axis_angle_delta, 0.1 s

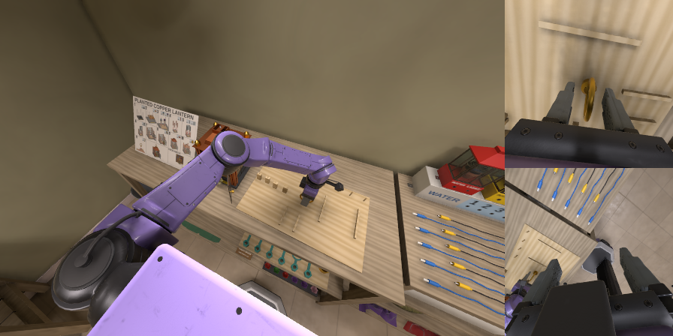R 462 -479 400, 0 0 -100, -71 -71 0, 94. L 554 -15 46, 0 0 -100, -100 6 0, 45. Base. Head 26 50. Camera 120 34 692, 58 28 -77, 44 -90 0

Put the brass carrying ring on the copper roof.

right position: 0.0 0.0 0.0
left position: 0.1 0.0 -2.0; rotation: -0.28 -0.96 -0.02 0.7
base: 0.0 0.0 0.0
